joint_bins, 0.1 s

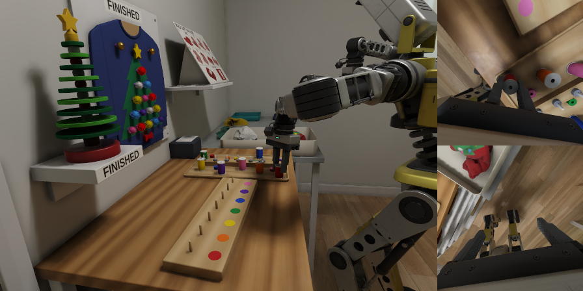R joints 115 48 -86 126 -63 98 -99, 306 -151 245, 0 0 -100, 0 -100 0, 110. L joints 107 97 -122 137 -108 86 -52, 262 371 42, 0 12 -99, 100 -8 -1, 28. Torso joints 380. Base. Camera -279 989 356, 80 -54 -27, -58 -82 -5

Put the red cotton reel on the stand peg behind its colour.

128 128 128 128 128 128 128 255 131 130 133 130 133 134 127 42 128 128 128 128
